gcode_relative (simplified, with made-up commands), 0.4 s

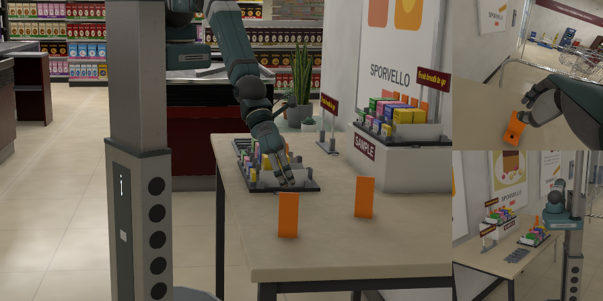R -101 -757 982, 29 -31 -91, -68 -74 3, 16, tips 15 31 124, 21 62 125, 4 62 125. Base. Camera -928 -1681 1348, 56 79 -24, 82 -58 1

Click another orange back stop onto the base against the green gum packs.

G91 G1 X-0.7 Y0.0 Z-34.4 A0.6 B1.0 C1.0 S16.8
